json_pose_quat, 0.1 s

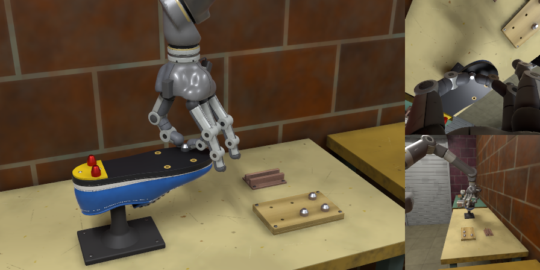R 637 173 177, 0 0 -100, -95 -32 0, 10, tips 0 -18 158, 30 94 176, 0 15 161, -30 94 176. Base. Camera -114 767 626, 70 -59 -41, -65 -76 -1
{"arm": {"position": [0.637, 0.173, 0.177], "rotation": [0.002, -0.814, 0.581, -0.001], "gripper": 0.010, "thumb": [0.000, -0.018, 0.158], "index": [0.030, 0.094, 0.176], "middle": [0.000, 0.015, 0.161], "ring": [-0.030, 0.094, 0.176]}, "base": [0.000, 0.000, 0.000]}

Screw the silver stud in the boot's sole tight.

{"arm": {"rotation": [0.002, -0.832, 0.555, -0.001], "gripper": 0.000, "thumb": [0.000, -0.016, 0.157], "middle": [0.000, 0.011, 0.159]}}
